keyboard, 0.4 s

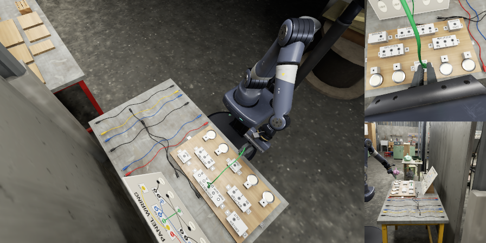R 313 845 321, -49 82 -29, -66 -13 74, 11. Base. Camera 1008, 2 87 50, 100 -3 0

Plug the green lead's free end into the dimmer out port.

> a1 f63 s18 k4 e4 l4 x11
